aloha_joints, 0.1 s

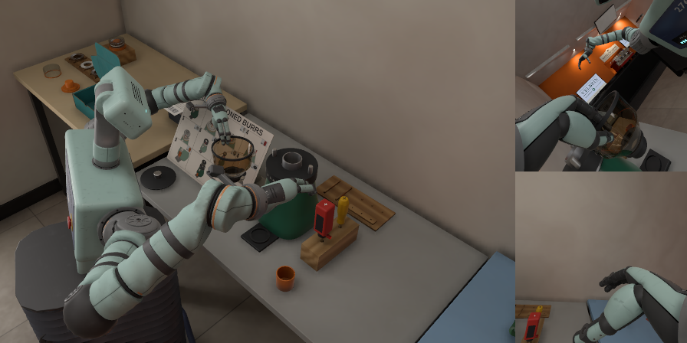R joints 88 137 -43 107 152 -63 44, 397 -403 524, 43 45 -78, 90 -21 37, 75, tips 13 -5 105, 18 83 106, 3 84 106. L joints 50 65 -14 118 145 -72 -18, 427 122 277, 0 -54 -84, -1 84 -54, 0, tips 14 -33 105, 18 -45 105, 4 -43 106. Torso joints 173. Base. Camera 84 -1029 1193, 28 70 -66, 93 -36 1
[0.876, 1.131, -0.249, 2.052, 2.531, -1.249, -0.319, 0.00, 0.014, -0.033, 0.105, 0.018, -0.045, 0.105, 0.004, -0.043, 0.106, 1.538, 2.391, -0.746, 1.862, 2.659, -1.102, 0.762, 0.94, 0.013, -0.005, 0.105, 0.018, 0.083, 0.106, 0.003, 0.084, 0.106, 0.173, 0.000, 0.000, 0.000]

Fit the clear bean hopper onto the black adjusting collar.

[1.065, 1.095, -0.328, 1.939, 2.488, -1.246, -0.235, 0.00, 0.014, -0.046, 0.100, 0.018, -0.039, 0.102, 0.004, -0.037, 0.102, 1.540, 2.392, -0.748, 1.862, 2.661, -1.102, 0.760, 0.94, 0.013, -0.005, 0.105, 0.018, 0.083, 0.106, 0.003, 0.084, 0.106, 0.173, 0.000, 0.000, 0.000]
